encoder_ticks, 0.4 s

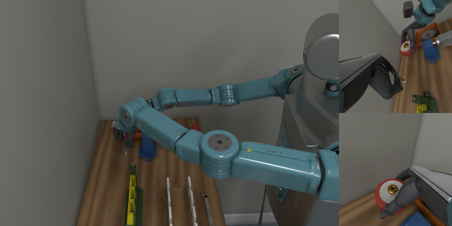R joints 60 28 -48 77 20 -62 97, 701 -214 1016, 45 44 -78, 70 -72 0, 94, tips 14 -10 124, 21 99 125, 4 100 125. L joints 94 -4 -80 34 85 -57 -8, 657 -35 1076, 0 0 -100, -73 69 0, 2, tips 18 -34 106, 18 -58 107, 7 -45 63. Torso joints 358. Base. Camera 405 780 1745, 10 -84 -54, -99 -11 0
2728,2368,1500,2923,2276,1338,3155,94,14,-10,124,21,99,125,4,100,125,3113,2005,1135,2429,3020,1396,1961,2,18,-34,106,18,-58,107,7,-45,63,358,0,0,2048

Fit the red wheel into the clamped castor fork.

2729,2367,1500,2923,2276,1337,3155,79,16,20,128,20,80,127,4,88,125,3112,2007,1135,2431,3019,1397,1961,0,19,-38,104,19,-52,105,7,-45,63,358,-8,2,1931
